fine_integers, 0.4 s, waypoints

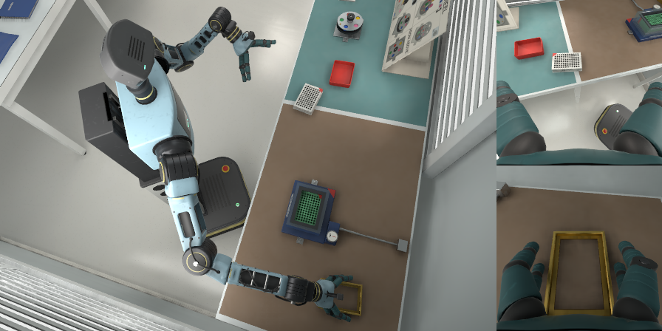R 423 -733 30, 66 -35 -67, -47 -88 0, 112, tips 19 -65 131, 19 64 131, -19 64 131, -19 -64 131. L 455 150 201, 47 -57 -68, -77 -64 1, 112, tips 19 95 113, 19 -95 113, -19 -92 115, -19 93 114. Base. Camera 263 -648 1218, 1 38 -93, 94 -32 -12
42271,-73252,3050,26191,-6584,11683,11170,1857,-6478,13089,1857,6382,13112,-1857,6371,13120,-1857,-6434,13095,45530,15033,20072,23556,-10984,10244,11170,1857,9461,11277,1857,-9480,11268,-1857,-9216,11460,-1857,9296,11396,0,0,0

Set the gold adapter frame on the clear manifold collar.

42234,-73290,2853,26191,-6592,11678,10458,1857,-5850,13104,1857,5780,13113,-1857,5769,13120,-1857,-5823,13095,45509,15063,20072,23550,-10979,10245,11170,1857,9435,11242,1857,-9485,11284,-1857,-9361,11307,-1857,9455,11233,1,1,2
